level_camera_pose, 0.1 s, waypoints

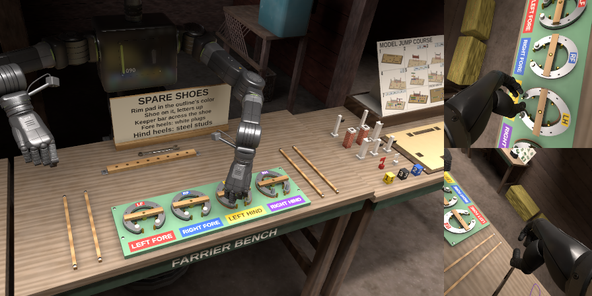R -400 619 743, 1 100 0, 70 0 -72, 10, tips 17 29 106, 17 65 108, 7 43 74, -10 40 66, -22 39 59. L 103 833 903, 13 93 35, 33 -38 86, 18, tips 15 -30 124, 23 -63 125, 6 -63 125, -10 -40 66, -21 -39 60. Base. Camera 920, 4 59 81, 100 -7 0
R400655436501600500570500428010t500500500i500500500m500500500r500500500l500500500 L526708476513593535533462586018t500500500i500500500m500500500r500500500l500500500 B500500500

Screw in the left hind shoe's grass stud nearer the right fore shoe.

R400655436500600500570500429010m500500499 L525710475509593536523463590017l501501499
